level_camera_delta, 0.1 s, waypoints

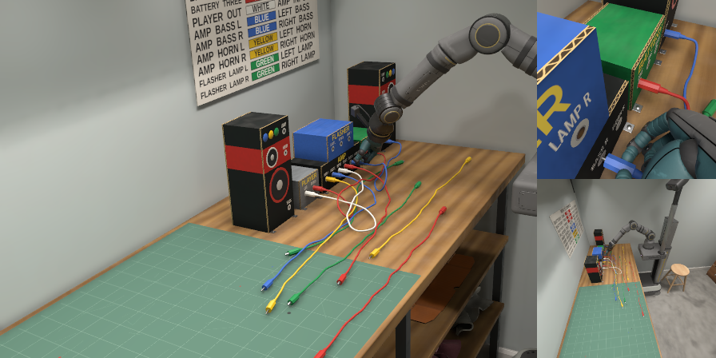R 204 633 1733, -65 76 -1, 50 44 75, 0, tips 13 31 90, 16 50 92, 6 38 53. Base. Camera 664, -3 35 93, 100 7 0

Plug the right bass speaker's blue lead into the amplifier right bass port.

R490499504500499501499t504514492i503486491m500500500 B500499500
